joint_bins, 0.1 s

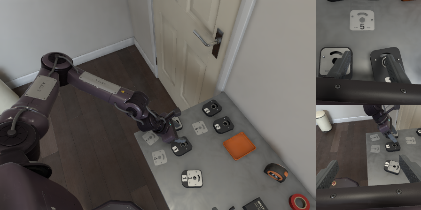R joints 31 67 -17 129 -64 31 -118, 378 -94 289, -1 87 -50, 100 0 -2, 110. L joints 64 66 -88 114 -37 -34 -73, 525 226 52, 57 -12 -81, -20 -98 0, 63. Torso joints 723. Camera 313 -88 865, 20 50 -84, 90 -44 -5

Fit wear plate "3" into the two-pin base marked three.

128 128 128 128 128 128 128 255 127 133 129 125 131 131 126 145 128
